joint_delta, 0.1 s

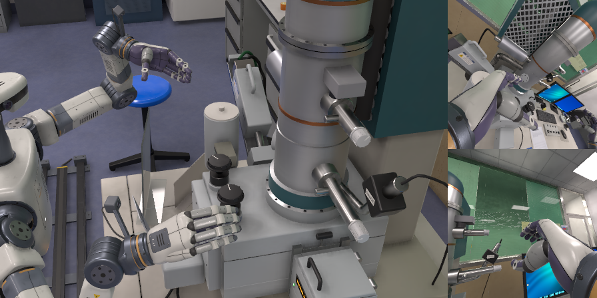R joints 43 61 22 107 50 -51 44, 527 -512 527, 95 22 -20, 29 -49 82, 59, tips 15 10 124, 21 84 125, 4 84 125, -12 84 122, -27 86 109. L joints 94 30 -31 108 70 -81 114, 496 32 545, 15 -96 -23, -98 -17 7, 96, tips 15 12 123, 21 -106 124, 4 -106 125, -13 -107 122, -28 -104 102. Torso joints 511. Camera 374 -1211 1204, 17 79 -58, 98 -21 0

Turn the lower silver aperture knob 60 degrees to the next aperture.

R463464460445553663350499t500500500i500500499m500500500r500501500
